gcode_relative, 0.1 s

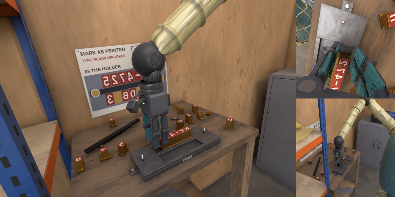R 561 85 61, 0 1 -100, 100 4 0, 34. Base. Camera 210 240 316, 88 -36 -32, -41 -91 -11

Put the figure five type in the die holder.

G91 G1 X3.0 Y-5.0 Z5.7 A0.0 B0.0 C2.9 S33.5
